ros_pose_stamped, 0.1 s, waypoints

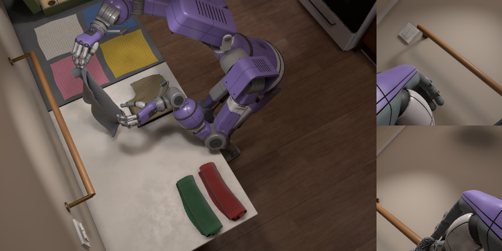R 643 -82 1286, 64 46 -62, 51 35 79, 0, tips 14 39 125, 20 55 126, 4 53 128, -13 47 122. L 581 64 1116, 81 -58 -13, -59 -78 -21, 42, tips 15 -18 124, 21 -75 125, 4 -75 125, -13 -76 122. Base. Camera 666 801 2415, -20 -39 -90, -89 46 0
right_pose: {position: {x: 0.6428, y: -0.0821, z: 1.2864}, orientation: {x: 0.413, y: 0.799, z: 0.391, w: 0.196}}
right_gripper: {position: 0.0000}
right_thumb: {thumb_x: 0.0145, thumb_y: 0.0388, thumb_z: 0.1245}
right_index: {index_x: 0.0203, index_y: 0.0552, index_z: 0.1262}
right_middle: {middle_x: 0.0037, middle_y: 0.0525, middle_z: 0.1281}
right_ring: {ring_x: -0.0128, ring_y: 0.0471, ring_z: 0.1219}
left_pose: {position: {x: 0.5811, y: 0.0636, z: 1.1160}, orientation: {x: 0.685, y: -0.305, z: 0.648, w: 0.132}}
left_gripper: {position: 0.0419}
left_thumb: {thumb_x: 0.0150, thumb_y: -0.0184, thumb_z: 0.1244}
left_index: {index_x: 0.0212, index_y: -0.0752, index_z: 0.1249}
left_middle: {middle_x: 0.0039, middle_y: -0.0755, middle_z: 0.1253}
left_ring: {ring_x: -0.0125, ring_y: -0.0763, ring_z: 0.1216}
base: {forward: 0.0000, left: 0.0000, turn_left: 0.000}

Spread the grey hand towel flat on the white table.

right_pose: {position: {x: 0.6432, y: -0.0826, z: 1.2865}, orientation: {x: 0.416, y: 0.798, z: 0.390, w: 0.196}}
right_thumb: {thumb_x: 0.0204, thumb_y: 0.0808, thumb_z: 0.0999}
right_index: {index_x: 0.0191, index_y: 0.0292, index_z: 0.1130}
right_middle: {middle_x: 0.0054, middle_y: 0.0338, middle_z: 0.1174}
right_ring: {ring_x: -0.0127, ring_y: 0.0478, ring_z: 0.1218}
left_pose: {position: {x: 0.5858, y: 0.0509, z: 1.1305}, orientation: {x: 0.676, y: -0.204, z: 0.680, w: 0.200}}
left_gripper: {position: 0.0413}
left_thumb: {thumb_x: 0.0153, thumb_y: -0.0186, thumb_z: 0.1245}
left_index: {index_x: 0.0212, index_y: -0.0754, index_z: 0.1249}
left_middle: {middle_x: 0.0040, middle_y: -0.0752, middle_z: 0.1259}
left_ring: {ring_x: -0.0126, ring_y: -0.0761, ring_z: 0.1216}
base: {forward: -0.0002, left: -0.0003, turn_left: 0.000}
